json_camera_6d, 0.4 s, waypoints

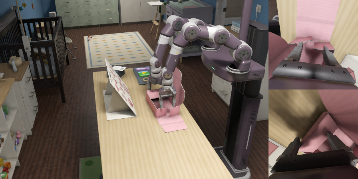R 154 12 1869, 6 86 52, 88 20 -43, 94. L 208 101 1682, 6 88 47, -98 13 -13, 69. Base. Camera 961, -4 -88 -47
{"right": {"position": [0.154, 0.012, 1.869], "rotation": [0.475, -0.478, 0.739, 0.878, 0.201, -0.435], "gripper": 0.094}, "left": {"position": [0.208, 0.101, 1.682], "rotation": [0.175, 0.451, -0.875, -0.983, 0.133, -0.128], "gripper": 0.069}, "base": [0.000, 0.000, 0.000]}

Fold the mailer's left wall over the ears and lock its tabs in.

{"right": {"position": [0.154, 0.017, 1.877], "rotation": [0.418, -0.398, 0.817, 0.901, 0.296, -0.317], "gripper": 0.094}, "left": {"position": [0.207, 0.106, 1.685], "rotation": [0.174, 0.454, -0.874, -0.982, 0.141, -0.122], "gripper": 0.070}, "base": [0.000, -0.001, 0.000]}
